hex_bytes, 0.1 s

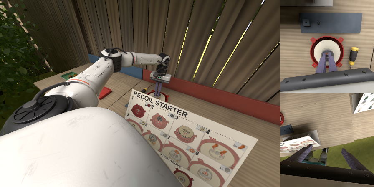R 363 156 7, 0 100 0, 59 0 -81, 128. L 130 450 548, -3 100 0, -91 -2 42, 10. Base. Head 54 39. Camera 519, 0 63 77, 100 0 0

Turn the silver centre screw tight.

80080080080080080000080080180080C80097CCEC800800800800800
